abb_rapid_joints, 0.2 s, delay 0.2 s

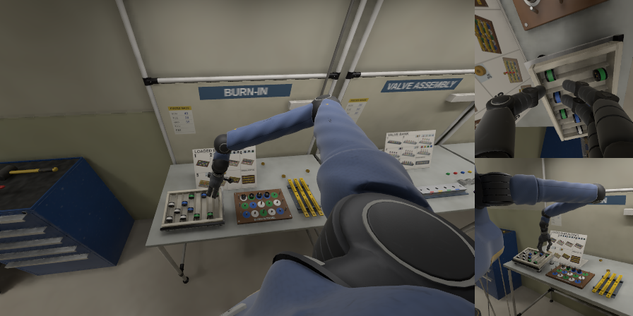R joints 86 57 -108 119 -59 -24 14, 683 -296 151, 28 8 -96, -65 75 -12, 28, tips 0 -26 176, 15 25 178, -15 24 178. Torso joints 922. Base. Camera 126 -58 888, 62 -45 -64, -59 -81 0
MoveAbsJ [86.0,57.2,-108.0,119.1,-59.1,-23.8,14.5], vmax, fine, tool0;
g_MoveTo 28.0;
Set_thumb [0.0,-26.2,176.3];
Set_index [15.2,24.5,177.8];
Set_middle [-15.2,24.2,177.9];
Set_torso [922.3];
Set_base [0.0,0.0,0.0];

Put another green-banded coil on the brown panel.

MoveAbsJ [85.6,57.2,-108.0,118.8,-58.6,-23.9,13.9], vmax, fine, tool0;
g_MoveTo 27.8;
Set_index [15.2,24.0,177.6];
Set_middle [-15.2,24.7,178.0];
